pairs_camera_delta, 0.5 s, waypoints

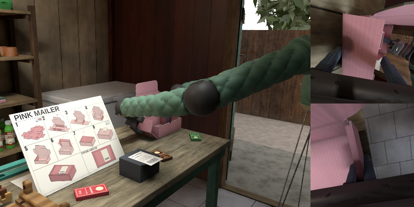R 81 118 1736, -24 89 39, 60 -18 78, 9. L -60 105 1507, 41 41 82, 45 -87 21, 88. Base. Camera 538, 2 -97 -23

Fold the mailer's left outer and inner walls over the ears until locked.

R: position x=+0 y=+6 z=+1 rotation rx=+0.0 ry=+0.1 rz=+0.0 grip=-9 | L: position x=+17 y=-19 z=+19 rotation rx=+12.5 ry=+2.5 rz=-1.2 grip=-1 | base forward=+0 left=+0 turn_left=+0.0
